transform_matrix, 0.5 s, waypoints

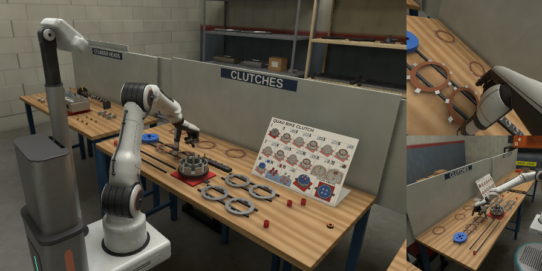R 635 377 53, 0 0 -100, 98 21 0, 91, tips 22 -10 177, 21 143 178, 9 62 105, -14 57 94, -30 55 85. Base. Camera -373 -885 755, 63 69 -36, 75 -67 2
matrix: -0.208 0.978 0.002 0.635 0.978 0.208 -0.001 0.377 -0.001 0.002 -1.000 0.053; gripper: 0.091; thumb: 0.022 -0.010 0.177; index: 0.021 0.143 0.178; middle: 0.009 0.062 0.105; ring: -0.014 0.057 0.094; little: -0.030 0.055 0.085
base: 0.000 0.000 0.000

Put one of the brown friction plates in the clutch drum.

matrix: -0.207 0.978 0.001 0.633 0.978 0.207 -0.001 0.384 -0.001 0.001 -1.000 0.032; thumb: 0.021 -0.011 0.176; middle: 0.008 0.061 0.106
